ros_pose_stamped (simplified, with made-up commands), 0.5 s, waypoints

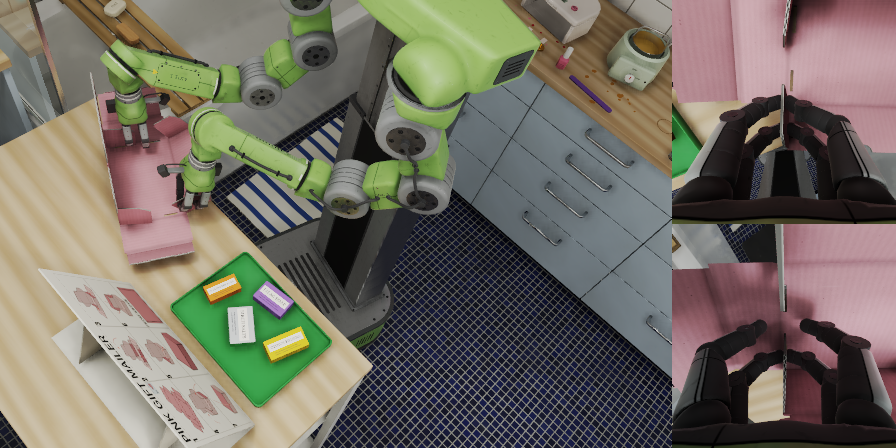R 429 -326 874, 1 -1 -100, 21 98 0, 35, tips 19 -26 146, 18 26 146, -18 7 140, -18 -6 139. L 396 -77 902, 23 -5 -97, -20 -98 0, 0, tips 19 6 145, 18 -6 146, -18 -3 145, -18 9 146. Base. Camera 675 696 2157, -38 -38 -84, -85 50 15
right_pose: {position: {x: 0.4289, y: -0.3261, z: 0.8740}, orientation: {x: 0.103, y: 0.995, z: -0.003, w: 0.007}}
right_gripper: {position: 0.0355}
right_thumb: {thumb_x: 0.0185, thumb_y: -0.0258, thumb_z: 0.1460}
right_index: {index_x: 0.0184, index_y: 0.0256, index_z: 0.1463}
right_middle: {middle_x: -0.0184, middle_y: 0.0070, middle_z: 0.1402}
right_ring: {ring_x: -0.0184, ring_y: -0.0062, ring_z: 0.1394}
left_pose: {position: {x: 0.3963, y: -0.0774, z: 0.9017}, orientation: {x: 0.988, y: -0.102, z: 0.117, w: 0.012}}
left_gripper: {position: 0.0000}
left_thumb: {thumb_x: 0.0187, thumb_y: 0.0056, thumb_z: 0.1450}
left_index: {index_x: 0.0184, index_y: -0.0063, index_z: 0.1460}
left_middle: {middle_x: -0.0184, middle_y: -0.0031, middle_z: 0.1454}
left_ring: {ring_x: -0.0184, ring_y: 0.0092, ring_z: 0.1461}
base: {forward: 0.0000, left: 0.0000, turn_left: 0.000}

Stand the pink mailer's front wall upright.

right_pose: {position: {x: 0.4289, y: -0.3261, z: 0.8680}, orientation: {x: 0.104, y: 0.995, z: 0.001, w: -0.001}}
right_gripper: {position: 0.0357}
right_thumb: {thumb_x: 0.0185, thumb_y: -0.0258, thumb_z: 0.1461}
right_index: {index_x: 0.0184, index_y: 0.0260, index_z: 0.1463}
right_middle: {middle_x: -0.0184, middle_y: -0.0069, middle_z: 0.1341}
right_ring: {ring_x: -0.0184, ring_y: 0.0062, ring_z: 0.1343}
left_pose: {position: {x: 0.4104, y: -0.0811, z: 0.8997}, orientation: {x: 0.995, y: -0.103, z: -0.002, w: 0.000}}
left_thumb: {thumb_x: 0.0185, thumb_y: -0.0209, thumb_z: 0.1279}
left_index: {index_x: 0.0184, index_y: 0.0347, index_z: 0.1160}
left_middle: {middle_x: -0.0184, middle_y: 0.0339, middle_z: 0.1154}
left_ring: {ring_x: -0.0184, ring_y: -0.0308, ring_z: 0.1181}
base: {forward: 0.0006, left: -0.0001, turn_left: 0.000}
